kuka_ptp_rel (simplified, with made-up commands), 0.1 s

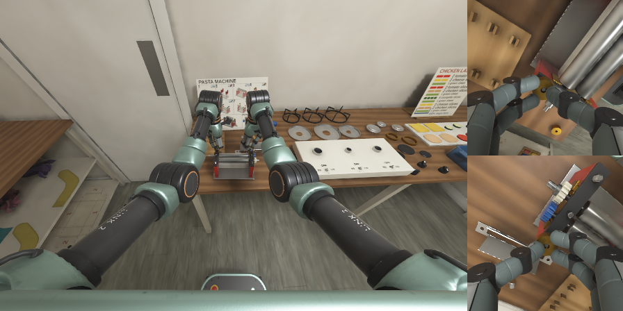R joints 57 -16 46 -9 -104 -117, 656 -84 133, 1 0 -100, -61 79 0, 6, tips 0 -10 142, 12 13 145, -12 14 146. L joints 57 -16 47 -9 -104 42, 654 81 133, 0 0 -100, -86 -51 0, 6, tips 0 9 142, 12 -14 145, -12 -13 146. Torso joints 773. Base. Head 0 49. Camera 132 0 671, 65 0 -76, 0 -100 0

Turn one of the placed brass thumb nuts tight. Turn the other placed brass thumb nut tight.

R: PTP_REL {A1 0.12, A2 0.08, A3 -0.21, A4 0.18, A5 -0.07, A6 12.15}
R: GRIP(0.0)
L: PTP_REL {A1 0.17, A2 -0.07, A3 -0.34, A4 -0.21, A5 0.13, A6 -12.22}
L: GRIP(0.0)
